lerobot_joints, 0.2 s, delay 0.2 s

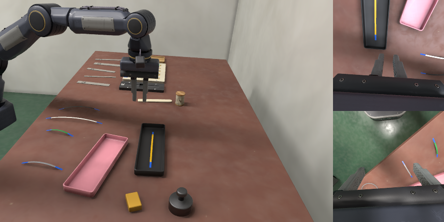R joints -38 32 -3 76 -15 84 39, 445 1 201, 0 0 -100, 0 100 0, 110. L joints 7 55 -18 25 -5 95 109, 633 398 127, 0 0 -100, -80 -60 0, 20. Torso joints 401. Camera 1149 -183 505, -51 72 -48, 80 60 6
{"right_j1.pos": -38.3, "right_j2.pos": 32.2, "right_j3.pos": -3.0, "right_j4.pos": 76.2, "right_j5.pos": -14.7, "right_j6.pos": 83.7, "right_j7.pos": 38.8, "right_grip.pos": 100, "left_j1.pos": 7.2, "left_j2.pos": 54.8, "left_j3.pos": -18.3, "left_j4.pos": 25.4, "left_j5.pos": -4.5, "left_j6.pos": 94.9, "left_j7.pos": 109.0, "left_grip.pos": 18, "t1.pos": 401.5}

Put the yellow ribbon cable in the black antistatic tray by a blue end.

{"right_j1.pos": -38.3, "right_j2.pos": 32.2, "right_j3.pos": -3.0, "right_j4.pos": 76.2, "right_j5.pos": -14.7, "right_j6.pos": 83.7, "right_j7.pos": 38.8, "right_grip.pos": 100, "left_j1.pos": 7.0, "left_j2.pos": 54.5, "left_j3.pos": -18.4, "left_j4.pos": 26.0, "left_j5.pos": -4.6, "left_j6.pos": 94.8, "left_j7.pos": 109.1, "left_grip.pos": 18, "t1.pos": 401.5}
